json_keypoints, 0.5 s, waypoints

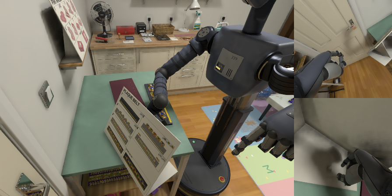R 554 -28 64, 0 -15 -99, 100 0 0, 11, tips 15 28 125, 15 65 126, 6 44 74, -10 40 66, -22 39 59. L 398 385 413, 0 0 -100, -100 0 0, 0, tips 33 -78 94, 28 -110 121, 5 -40 64, -10 -38 59, -22 -37 55. Base. Camera 729 474 718, -31 -72 -62, -93 37 3
{"right": {"points": [554.4, -10.6, 182.3, 538.6, -28.3, 63.6, 569.6, -28.4, 63.6], "thumb": [15.1, 28.3, 124.5], "index": [15.0, 65.0, 125.7], "middle": [6.1, 43.5, 74.1], "ring": [-10.1, 40.3, 66.2], "little": [-21.7, 39.1, 59.4]}, "left": {"points": [397.5, 384.5, 533.2, 387.8, 384.9, 413.2, 407.8, 384.8, 413.2], "thumb": [32.7, -78.3, 94.5], "index": [28.4, -109.7, 121.5], "middle": [5.4, -40.0, 64.3], "ring": [-9.8, -37.9, 58.5], "little": [-22.2, -37.2, 54.6]}, "base": [0.0, 0.0, 0.000]}

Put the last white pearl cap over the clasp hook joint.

{"right": {"points": [555.8, -0.9, 164.6, 540.5, -18.5, 45.9, 571.4, -18.5, 46.0], "thumb": [15.3, 28.3, 124.6], "index": [14.7, 65.4, 125.7], "middle": [6.0, 43.4, 73.8], "ring": [-10.2, 40.4, 65.6], "little": [-21.4, 39.1, 59.4]}, "left": {"points": [397.0, 383.9, 533.6, 387.4, 384.3, 413.6, 407.4, 384.2, 413.7], "thumb": [33.1, -77.8, 94.5], "index": [28.3, -108.9, 121.6], "middle": [5.7, -40.0, 64.6], "ring": [-9.9, -38.0, 58.5], "little": [-21.7, -37.3, 55.4]}, "base": [-0.1, -0.1, 0.000]}
